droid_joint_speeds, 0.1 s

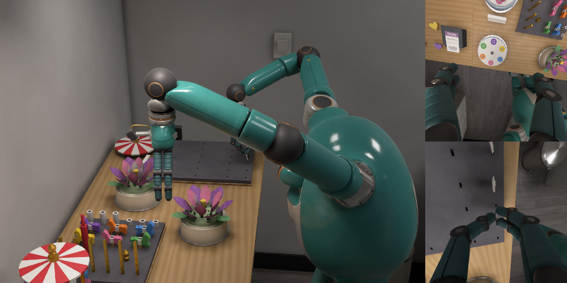R joints 102 114 -107 121 -78 78 29, 277 -457 84, -16 1 -99, -98 10 16, 0, tips 0 -10 145, 12 7 147, -12 8 146. L joints 141 67 -109 52 -60 114 -79, 489 375 440, 0 1 -100, 0 -100 -1, 126, tips 0 75 145, 12 -74 147, -12 -74 147. Torso joints 474. Base. Camera 344 1600 1148, 2 -89 -45, -100 -2 -2

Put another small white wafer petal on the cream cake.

[0.07, 0.06, 0.12, 0.00, 0.08, 0.18, -0.01, 1.00, 0.000, 0.000, 0.000, 0.000, 0.000, 0.000, 0.000, 0.000, 0.000, 0.00, 0.00, 0.00, -0.01, 0.00, 0.00, 0.00, 0.00, 0.000, 0.000, 0.000, 0.000, 0.000, 0.000, 0.000, 0.000, 0.000, 0.000, 0.000, 0.000, 0.00]
